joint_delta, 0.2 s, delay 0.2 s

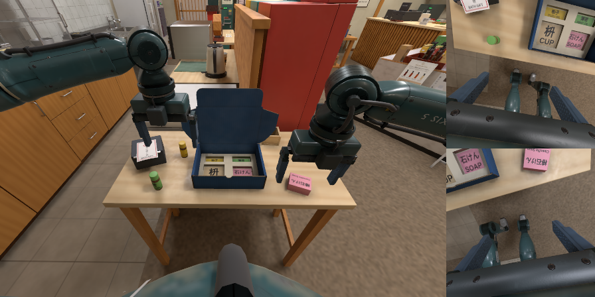R joints 92 50 -82 121 -84 98 -108, 376 -176 221, 0 0 -100, 0 -100 0, 110. L joints 101 39 -88 102 100 -97 64, 446 150 261, 0 0 -100, 0 -100 0, 110. Torso joints 403. Base. Camera 111 4 537, 75 3 -66, 4 -100 0

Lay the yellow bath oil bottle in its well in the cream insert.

R501500500501501501501500 L500501500501501500501500 B601499509
